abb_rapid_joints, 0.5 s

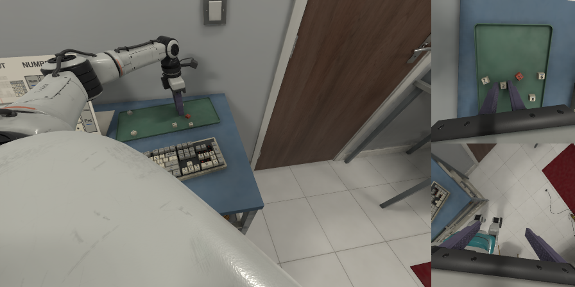R joints 161 40 -116 100 -36 106 -125, 314 -200 1265, 0 0 -100, 0 -100 0, 128. L joints 70 65 -72 59 83 -85 -30, 484 575 866, 0 0 -100, -39 -92 0, 26. Torso joints 370. Base. Head 41 49. Camera 129 52 1337, 50 44 -75, 66 -75 0
T_ROB_R: MoveAbsJ [160.6,39.9,-115.9,99.7,-35.9,105.7,-125.0], vmax, fine, tool0;
T_ROB_R: g_MoveTo 128.0;
T_ROB_L: MoveAbsJ [69.8,65.5,-71.6,59.0,82.8,-85.4,-30.3], vmax, fine, tool0;
T_ROB_L: g_MoveTo 26.1;
Set_torso [370.3];
Set_base [0.0,0.0,0.0];
Set_head [41.2,48.7];

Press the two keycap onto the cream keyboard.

T_ROB_L: MoveAbsJ [70.4,65.7,-71.4,59.5,82.7,-86.3,-30.2], vmax, fine, tool0;
T_ROB_L: g_MoveTo 9.0;
Set_base [0.1,0.0,0.0];
